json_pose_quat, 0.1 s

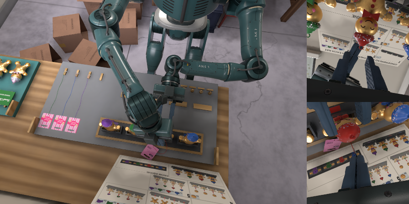R 658 -7 171, 25 31 -92, -2 95 31, 1. L 579 -6 176, 98 1 -18, -1 100 -1, 28. Base. Camera 733 -22 746, -35 -6 -94, -17 98 1
{"right": {"position": [0.658, -0.007, 0.171], "rotation": [0.127, 0.008, 0.979, 0.158], "gripper": 0.001}, "left": {"position": [0.579, -0.006, 0.176], "rotation": [0.642, -0.005, 0.767, 0.000], "gripper": 0.028}, "base": [0.000, 0.000, 0.000]}

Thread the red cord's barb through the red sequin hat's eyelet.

{"right": {"gripper": 0.000}, "left": {"position": [0.579, -0.005, 0.176]}}
